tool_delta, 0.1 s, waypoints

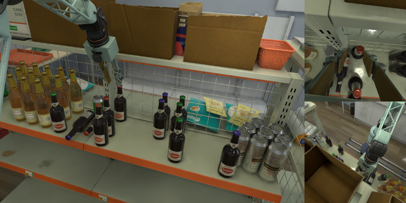R -182 439 997, 14 92 38, 94 0 -35, 52. Base. Camera 1668, 2 49 87, 100 -4 0

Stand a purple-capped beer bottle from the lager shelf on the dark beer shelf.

R453477479499502503500 B500500500
